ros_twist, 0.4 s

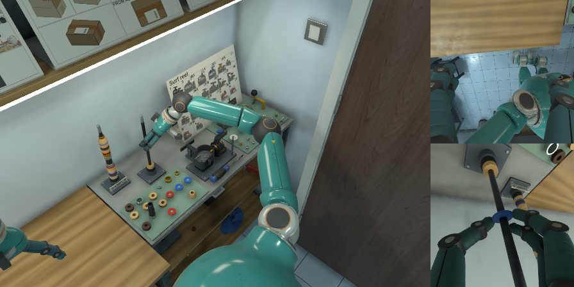R 680 -160 174, 37 50 -78, -62 76 20, 22, tips 0 -20 145, 12 22 146, -12 17 146. L 293 328 396, 0 0 -100, 0 -100 0, 126, tips 0 75 145, 12 -74 147, -12 -74 147. Base. Camera -176 228 1058, 55 -46 -70, -64 -77 1

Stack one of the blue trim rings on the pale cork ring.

right_twist: {linear: {x: -0.001, y: -0.001, z: -0.153}, angular: {x: 0.00, y: 0.00, z: 0.00}}
right_gripper: {position: 0.007}
right_thumb: {thumb_x: 0.000, thumb_y: 0.000, thumb_z: 0.000}
right_index: {index_x: 0.000, index_y: 0.000, index_z: 0.000}
right_middle: {middle_x: 0.000, middle_y: 0.000, middle_z: 0.000}
left_twist: {linear: {x: 0.000, y: 0.000, z: 0.000}, angular: {x: 0.00, y: 0.00, z: 0.00}}
left_gripper: {position: 0.126}
left_thumb: {thumb_x: 0.000, thumb_y: 0.000, thumb_z: 0.000}
left_index: {index_x: 0.000, index_y: 0.000, index_z: 0.000}
left_middle: {middle_x: 0.000, middle_y: 0.000, middle_z: 0.000}
cmd_vel: {linear: {x: 0.000, y: 0.000}, angular: {z: 0.000}}
